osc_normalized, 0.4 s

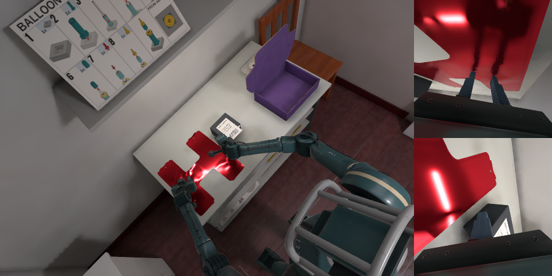R 681 -126 58, 71 -14 -69, 67 -13 73, 0. L 682 134 16, 57 -33 -75, 51 86 0, 34. Base. Camera 163 153 1247, 43 -19 -88, -70 -68 -20

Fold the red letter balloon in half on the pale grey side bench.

[-0.520, 0.145, 0.118, 0.054, -0.066, 0.122, 0.73, -0.115, -0.003, 0.006, 0.000, 0.002, -0.018, 0.35, -0.001, 0.001, 0.001]
